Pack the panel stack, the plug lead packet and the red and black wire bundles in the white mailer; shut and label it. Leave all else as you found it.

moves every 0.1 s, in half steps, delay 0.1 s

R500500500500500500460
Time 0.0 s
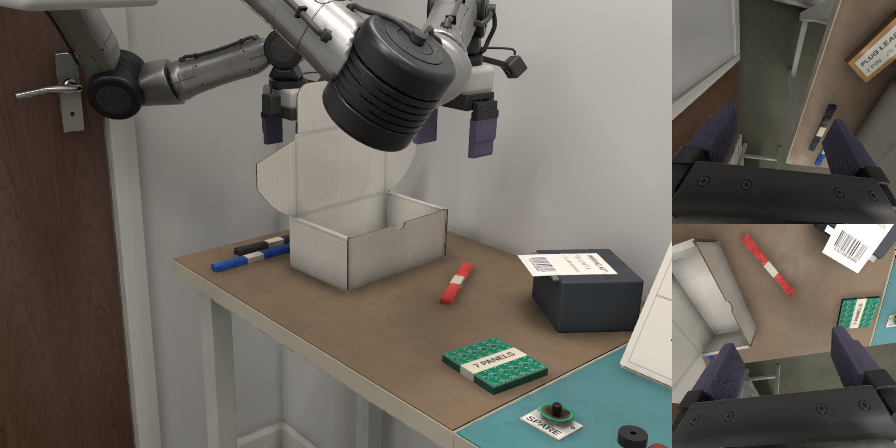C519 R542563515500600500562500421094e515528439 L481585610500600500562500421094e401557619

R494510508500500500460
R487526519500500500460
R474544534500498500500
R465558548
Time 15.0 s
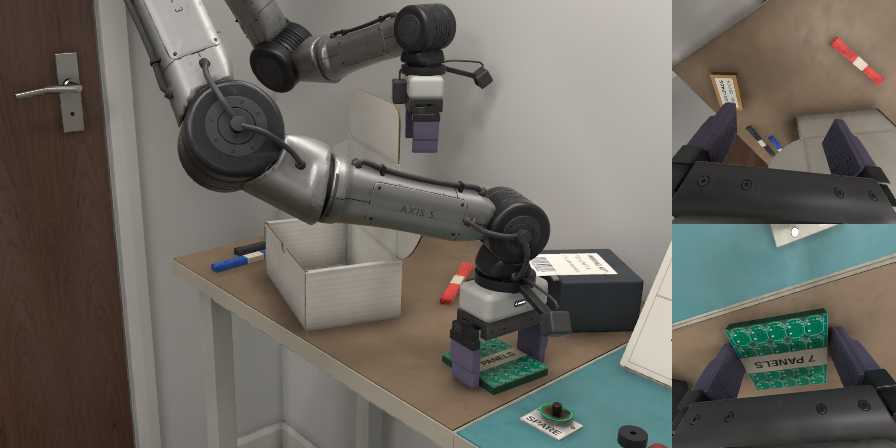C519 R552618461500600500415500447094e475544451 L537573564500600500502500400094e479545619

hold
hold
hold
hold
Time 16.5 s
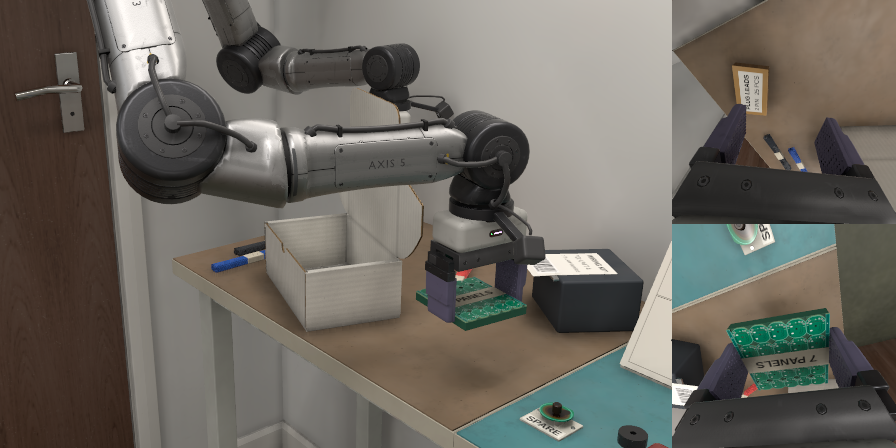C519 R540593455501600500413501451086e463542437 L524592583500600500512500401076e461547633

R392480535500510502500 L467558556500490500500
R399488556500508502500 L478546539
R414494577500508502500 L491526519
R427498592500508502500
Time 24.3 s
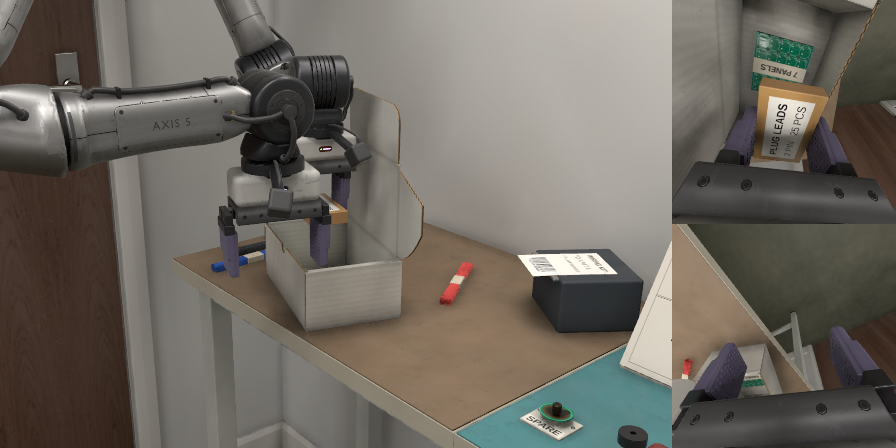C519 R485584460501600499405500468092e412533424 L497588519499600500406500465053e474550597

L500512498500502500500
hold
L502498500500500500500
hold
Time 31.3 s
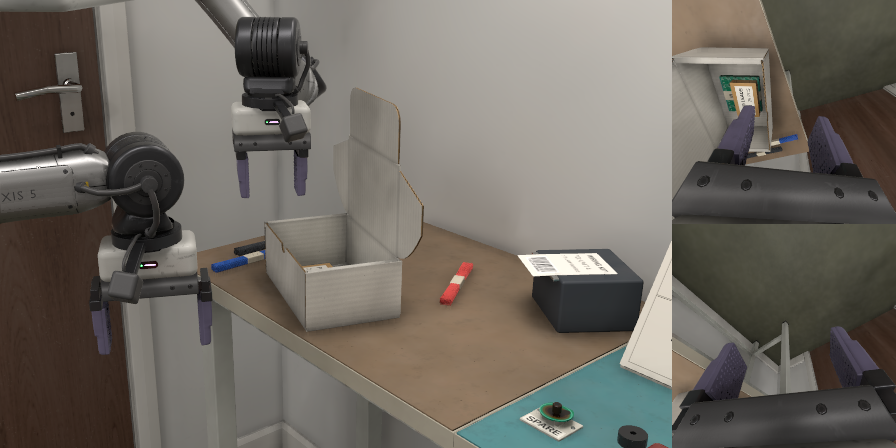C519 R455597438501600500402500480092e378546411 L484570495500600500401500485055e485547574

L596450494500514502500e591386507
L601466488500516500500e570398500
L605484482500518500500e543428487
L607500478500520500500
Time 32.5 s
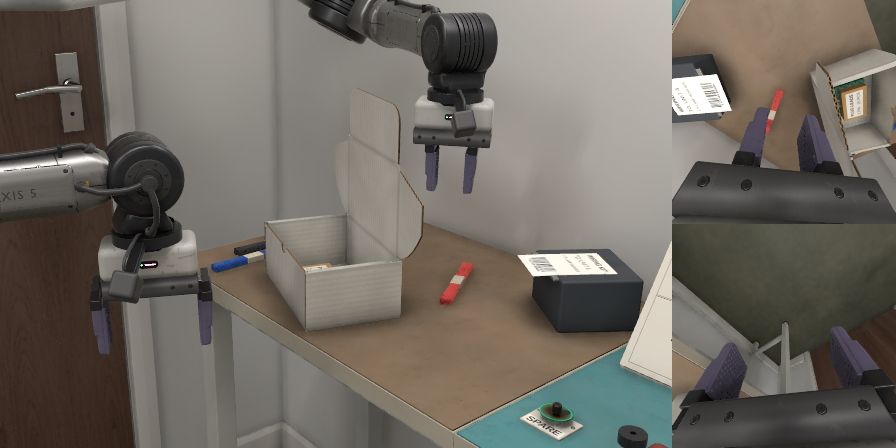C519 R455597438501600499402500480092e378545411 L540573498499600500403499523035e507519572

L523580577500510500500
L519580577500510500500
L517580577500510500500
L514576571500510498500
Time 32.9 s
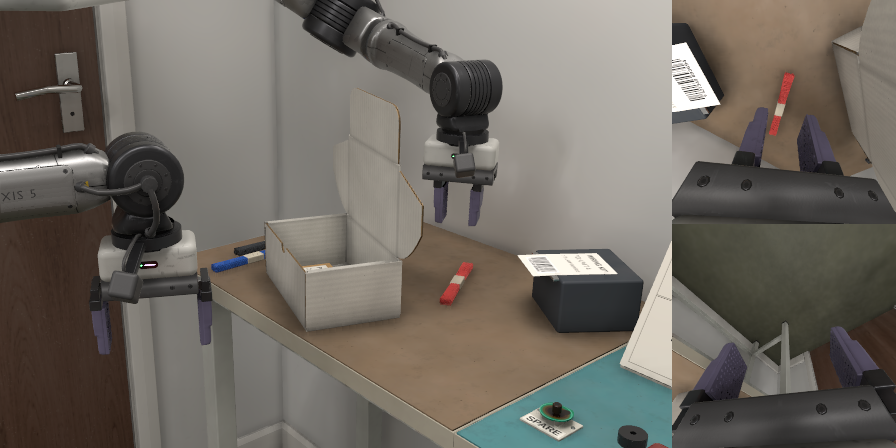C519 R455597438500600500402500480092e378545411 L545589513499600500405499531035e504525582

L513564555500506498500
L508550538500504500500
L503526518
L500510506
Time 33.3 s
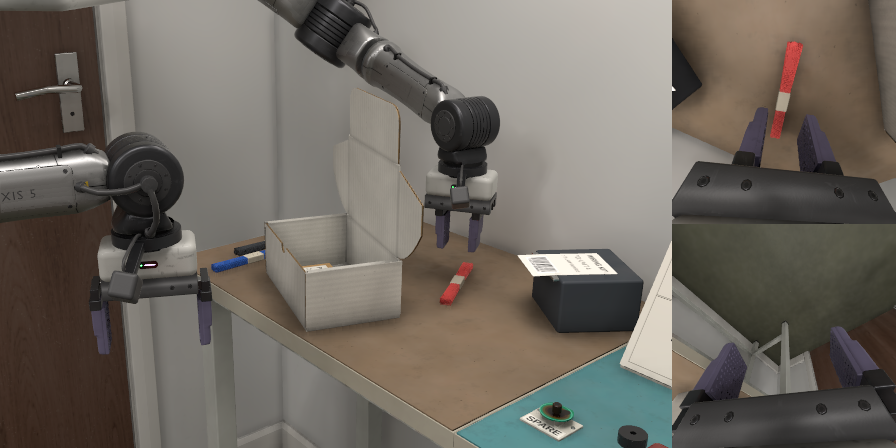C519 R455597438500600500402500480092e378545411 L548603526500600500407500536035e501529586

hold
hold
L502518498
L502540498
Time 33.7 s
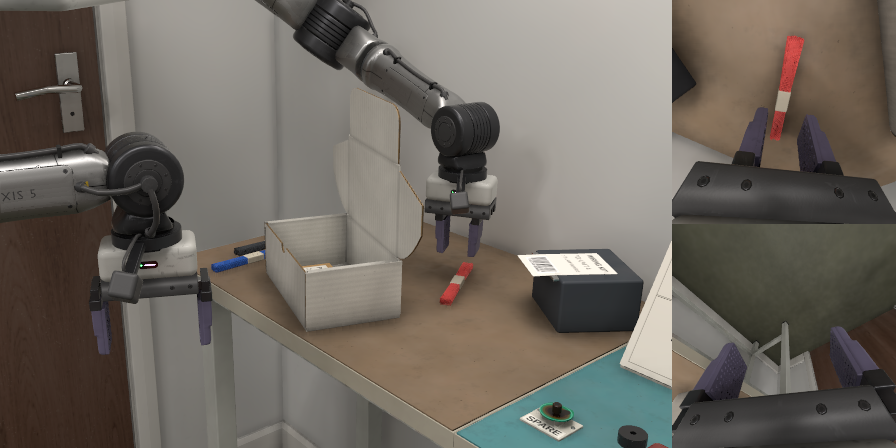C519 R455597438500600500402500480092e378545411 L548604526500600500407500536035e500530587

L500552498
L500548500502502498500
L500540500
L502530500
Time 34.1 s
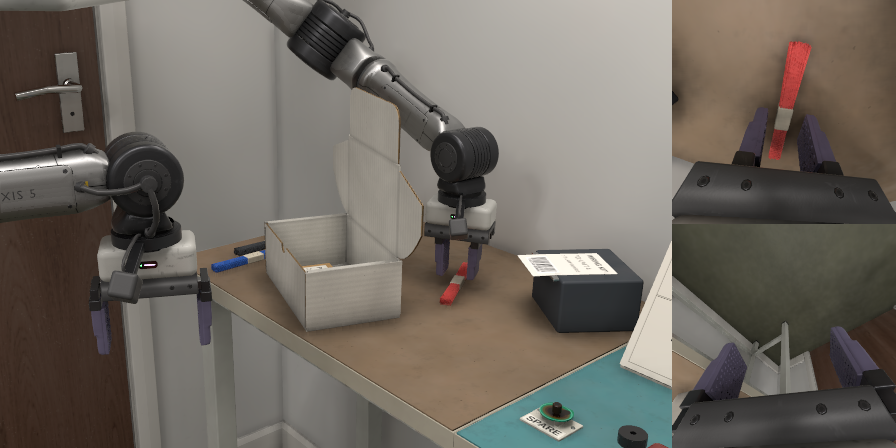C519 R455597438500600499402500480092e378545411 L548614526500600501407500537035e498533581

L500516500
L500506500
hold
L500500500500500500477
L500500500
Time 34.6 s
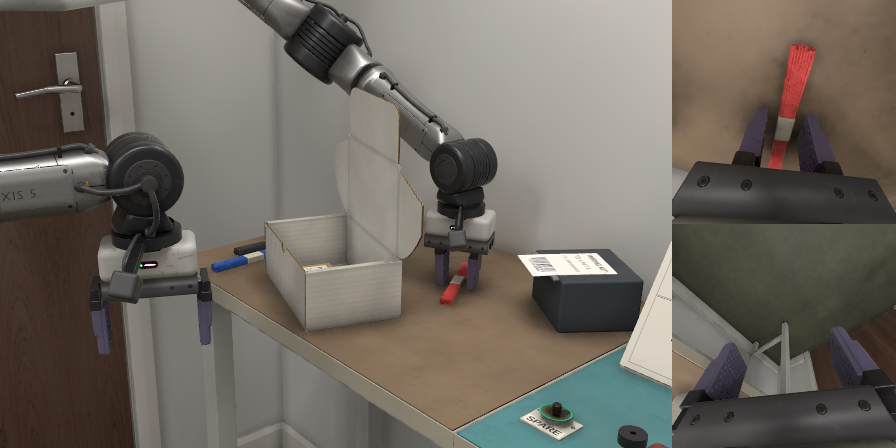C519 R455597438500600500402500480092e378545411 L548617526501600501407500537035e497534578

hold
hold
hold
hold
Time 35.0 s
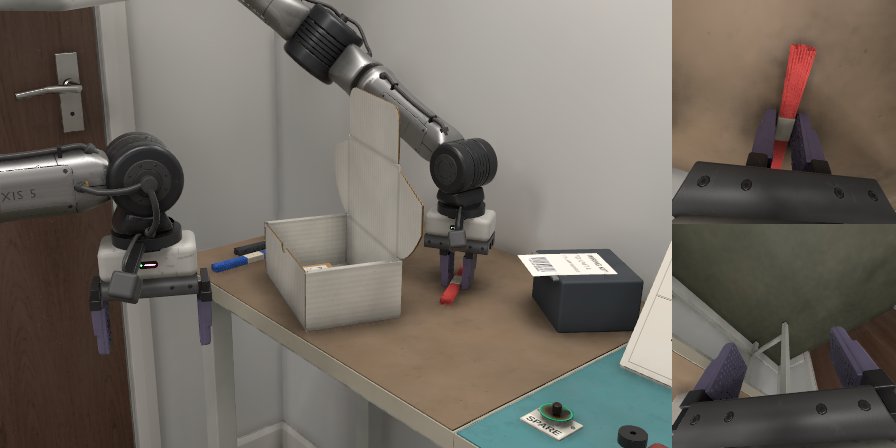C519 R455597438500600500402500480092e378545411 L548617526500600501407500537017e497534578

hold
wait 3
L500480500
L498464504
L488468527500498500500e510488560
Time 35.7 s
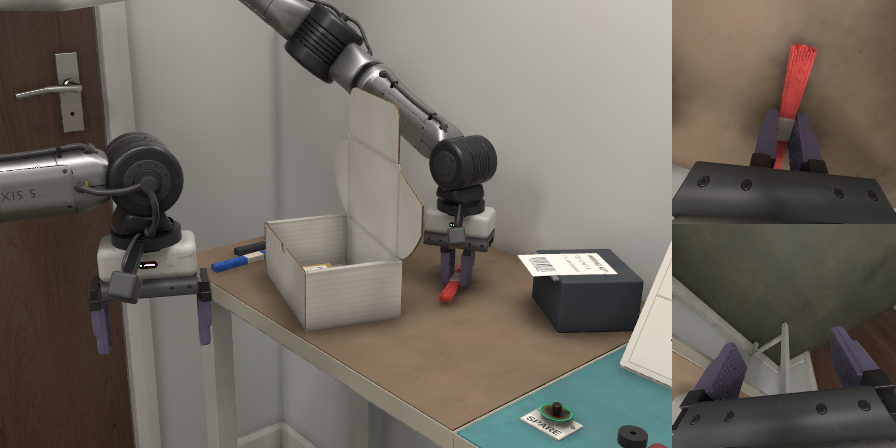C519 R455597438500600500402500480092e378545411 L548615526501600501407500537016e497534579

L471484554500496500500
L455496579500494502500
L445502593500494502500
L442504598500494500500
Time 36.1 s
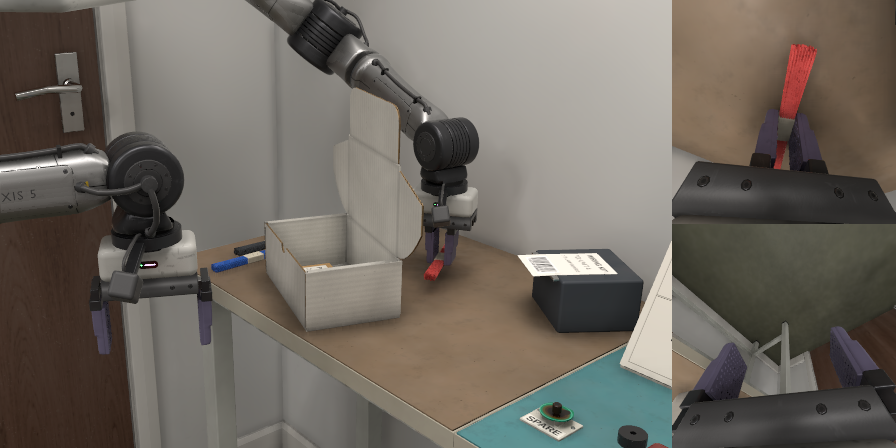C519 R455597438500600500402500480092e378546411 L542612538501600501406500534016e497533595

L438504600500494500500
L436502598500492500500
L436502596500492500500
L433500592500492500500
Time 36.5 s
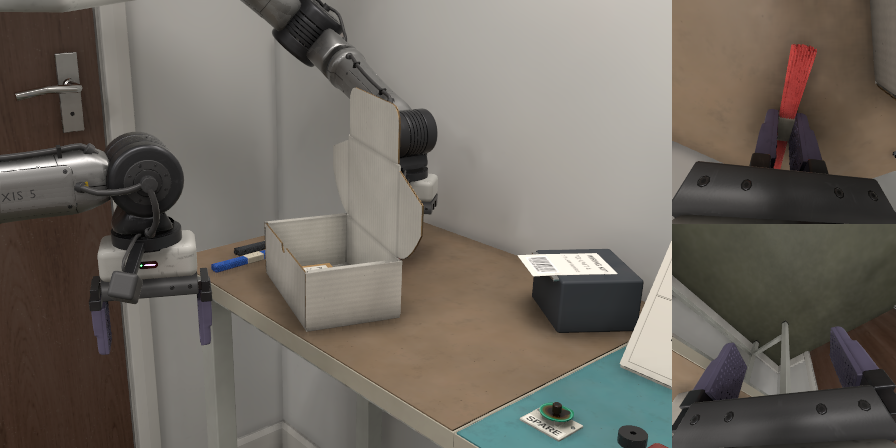C519 R455597438500600500402500480092e378546411 L529612558501600501404501529016e489533618

L431498588500492500500e451474589
L423492583500490500500
L416486573500488500500
L407474546500486500500
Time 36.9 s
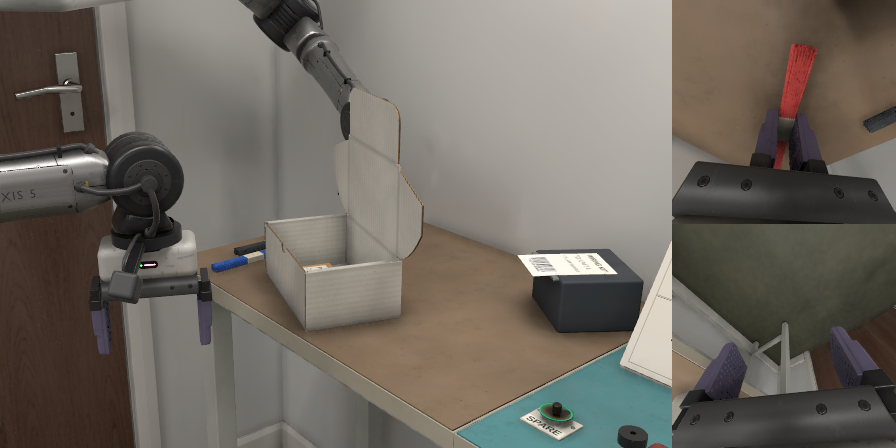C519 R455597438501600500402500480092e378545411 L514611576502600501403502523016e479528637

L403464516500484500500
L407454480500482500500
L415448455500480500500
L424446436500476500500
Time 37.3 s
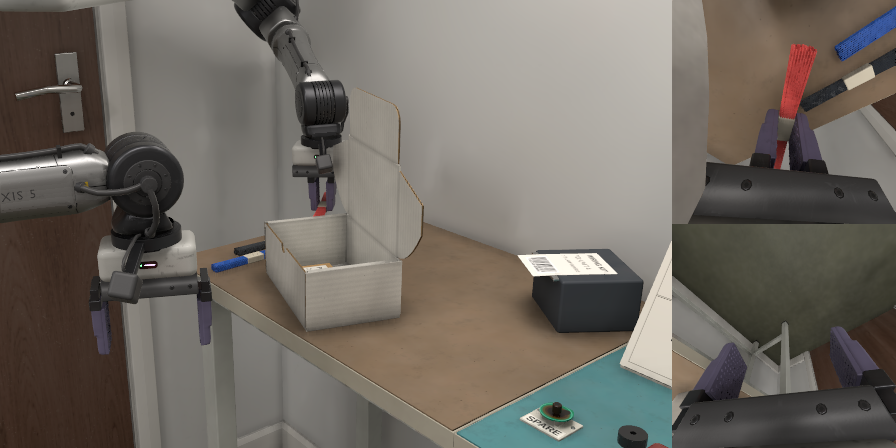C519 R455597438500600500402500480092e378545411 L495603578503600501401502511016e469524648

L435448424500472500500
L462456408500472500500
L492468396500474498500
L518480391500476498500
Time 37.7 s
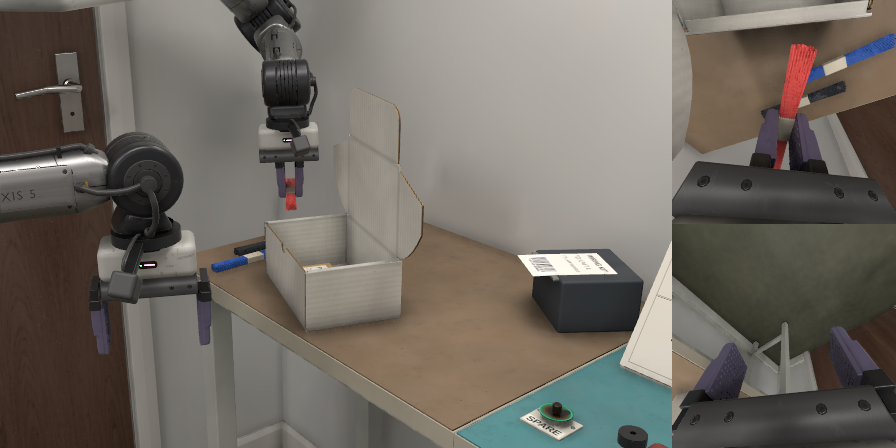C519 R455597438500600500402500480092e378546411 L484593562503600501400503492016e469531643

L534488392498480500500e548542401
L544492393498482500500
L550496395500484498500
L550500397500486498500
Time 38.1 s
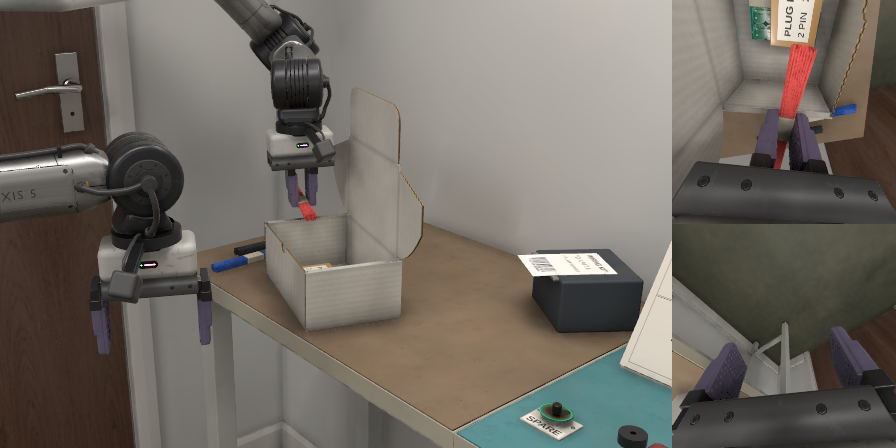C519 R455597438500600499402500480092e378545411 L491591539503600501403503477016e478540623

L550502401498488498500
L541506419498490500500
L531508442500492500500
L516506471
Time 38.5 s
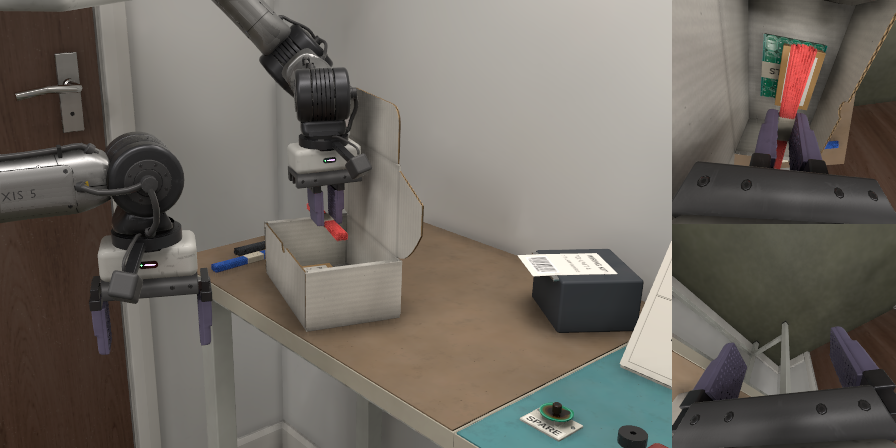C519 R455597438500600499402500480092e378545411 L500591521503600501405503469016e485544602

hold
L502500502
hold
hold
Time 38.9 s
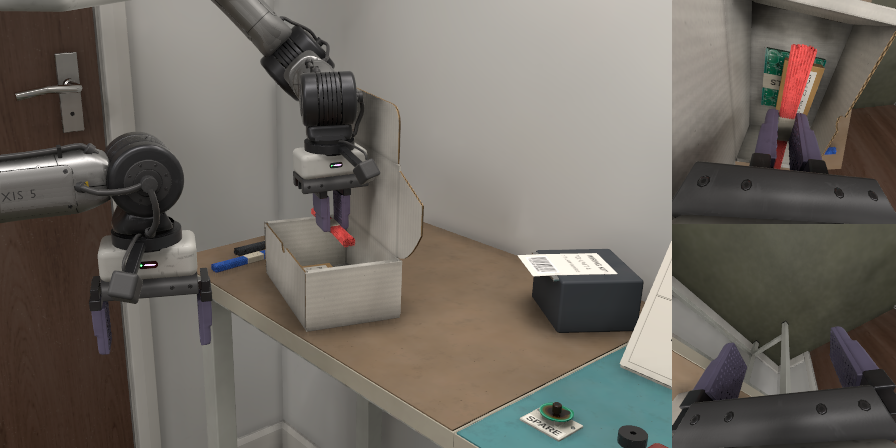C519 R455597438500600500402500480092e378545411 L501592518503600501405504468016e486545598

hold
L498526502500498498500
L498554502
L496570500
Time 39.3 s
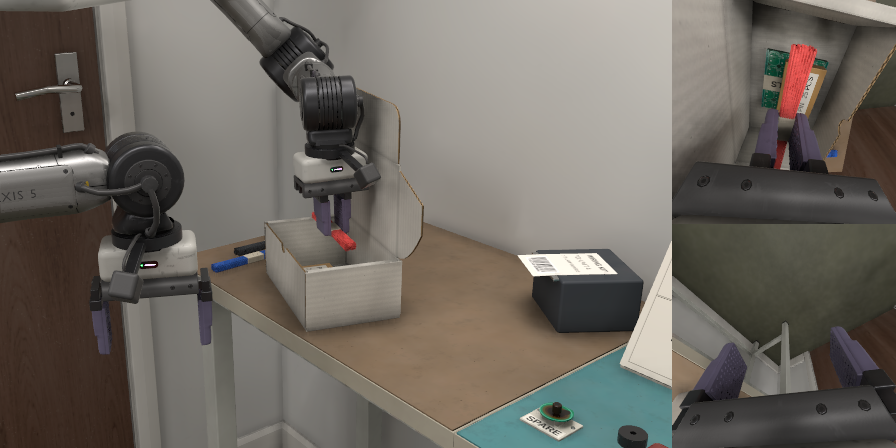C519 R455597438501600500402500480092e378545411 L501595519504600501406504467016e485545598

L498568500
L500554500
L500536500500500498510
L500516500500500498509
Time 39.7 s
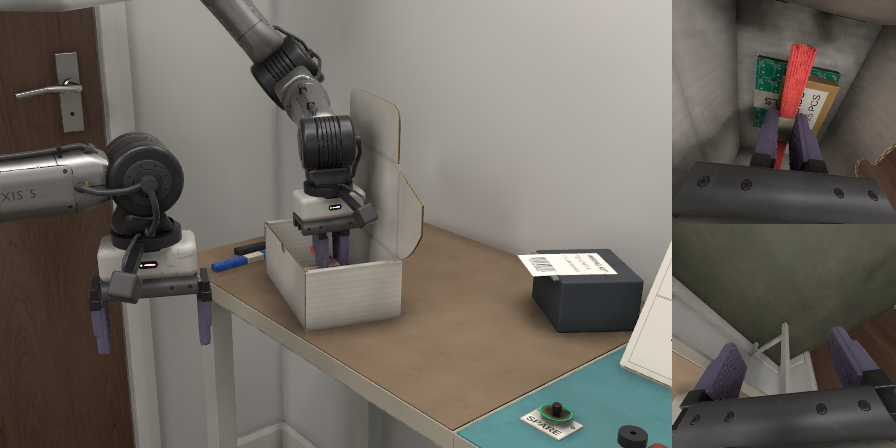C519 R455597438500600500402500480092e378545411 L501608519504600501406504467016e481549597

L500506500
hold
hold
hold
R508496506500492500460 L500474500
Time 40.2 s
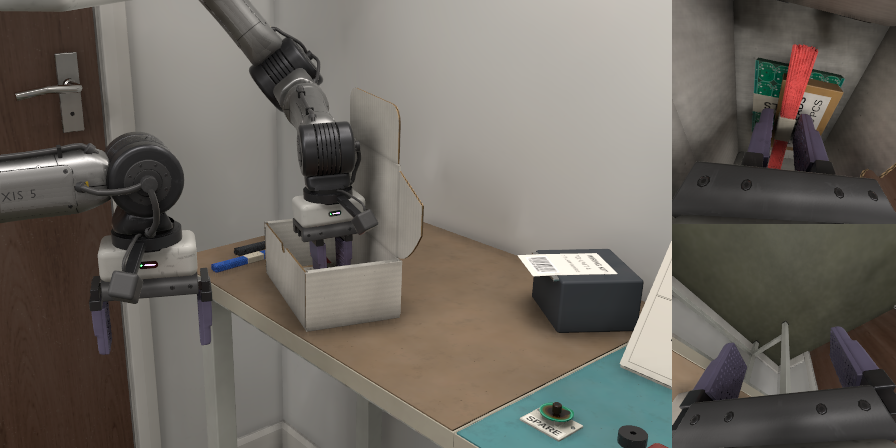C519 R455597438500600500402500480092e378545411 L501609519505600502406505467025e481549596

R519490513502482500460 L500446500
R529486516502472500460 L502428500e523478513
R531486518502466502460 L500428504500500500510
R529486516502462502460 L491448519500508502500
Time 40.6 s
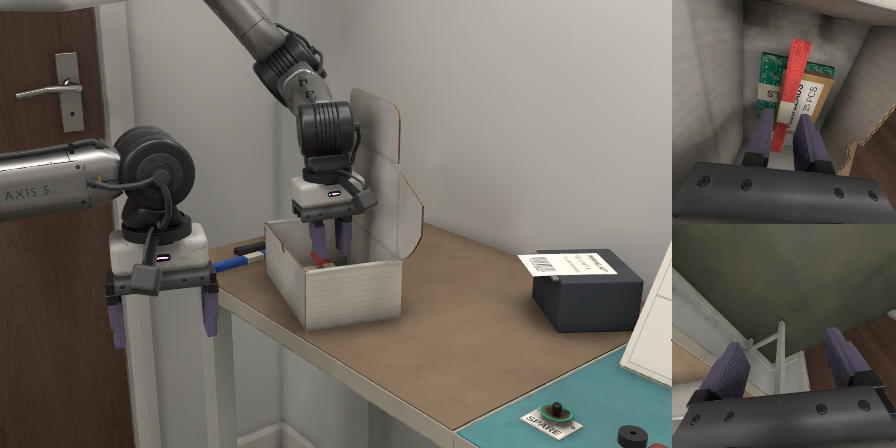C519 R458595440501600500405501469078e382546410 L501600518505600501406505467025e483547598

R527486516504462502460 L480470537500516502500
R525486517504462500462 L465488558502526502500
R525486519504462500500 L458492575502534502500
R525486517504462500500 L459496581502538502500
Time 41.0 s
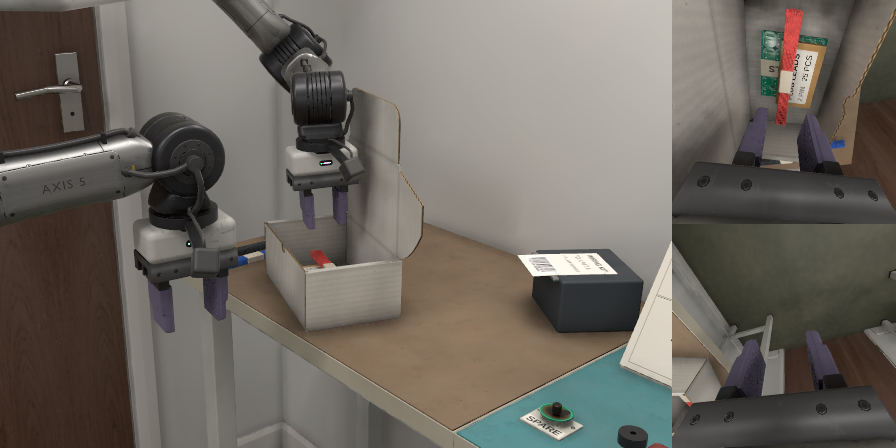C519 R464592443499600502417501445042e391546406 L497592525505600501403505477035e484544606

R525488517504464500500 L460498576502538502500
R527488514504464500500 L468498568500538502500
R525486515504462500500 L474500562500538502500
R527486516504462500500 L481504553502538502500
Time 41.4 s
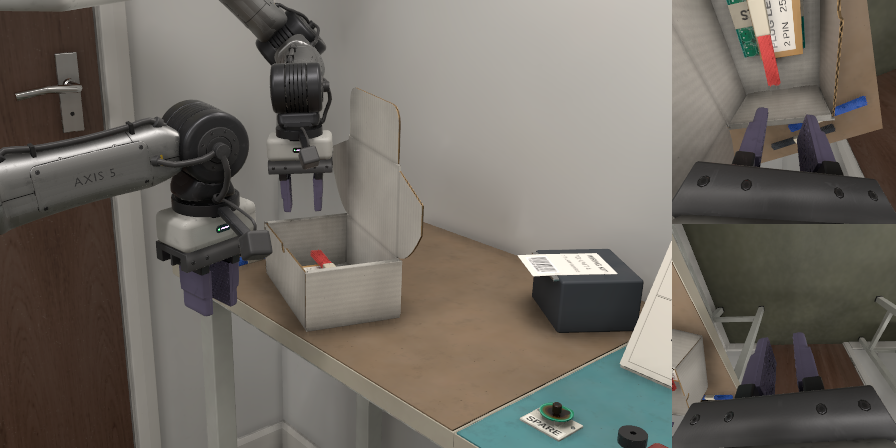C519 R469589447499600505434503424022e399546404 L489592541504600501400504505035e481538622

R525486517504462500500 L487506545502538502500
R525486515504464498500 L492506539500538504500
R525486515504464498500 L496506536500538504500
R525486517504462498500 L494508536500538502500
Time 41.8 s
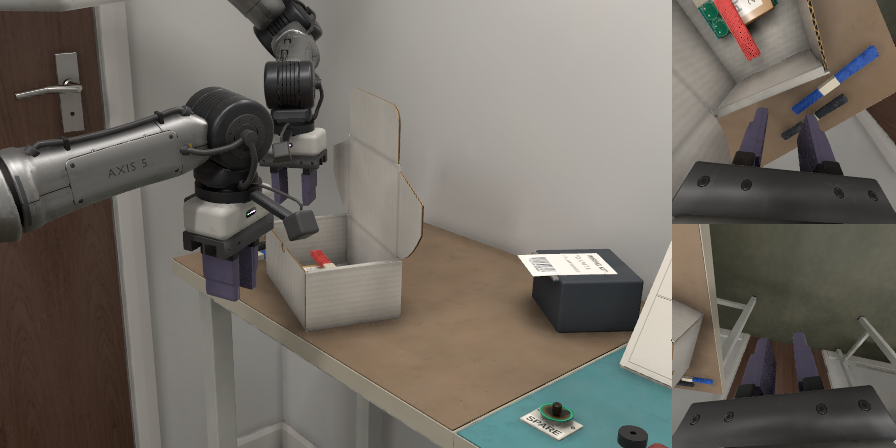C519 R475586450498600507457505410022e407546402 L486592551503600501405502532035e480533631

R525486517504462498500 L494512540500538502500
R525486517506464498500 L493518551500538502500
R525486517506464498500 L493524558500538502500
R525486517504462498500 L494528568500538502500
